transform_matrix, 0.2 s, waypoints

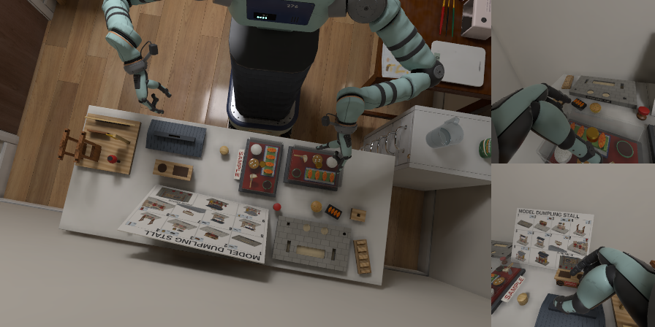R 389 -312 246, 17 65 -74, 97 -26 0, 26, tips 13 12 104, 12 66 105, 5 36 62. L 491 214 155, 41 -43 -80, -73 -68 -1, 61, tips 13 11 103, 12 -89 104, 6 -36 62. Base. Camera 675 -34 1184, -14 -1 -99, -11 99 0
right matrix: 0.192 0.966 0.172 0.389 0.719 -0.258 0.645 -0.312 0.668 -0.001 -0.744 0.246; gripper: 0.026; thumb: 0.013 0.012 0.104; index: 0.012 0.066 0.105; middle: 0.005 0.036 0.062
left matrix: 0.541 -0.735 0.409 0.491 -0.595 -0.678 -0.431 0.214 0.594 -0.010 -0.805 0.155; gripper: 0.061; thumb: 0.013 0.011 0.103; index: 0.012 -0.089 0.104; middle: 0.006 -0.036 0.062
base: 0.000 0.000 0.000

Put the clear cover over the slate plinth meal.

right matrix: 0.182 0.969 0.169 0.389 0.722 -0.248 0.646 -0.311 0.668 0.004 -0.745 0.246
left matrix: 0.453 -0.812 0.368 0.491 -0.631 -0.584 -0.511 0.237 0.630 -0.001 -0.777 0.185; gripper: 0.060; index: 0.013 -0.089 0.104; middle: 0.005 -0.036 0.062
base: -0.001 0.000 0.000
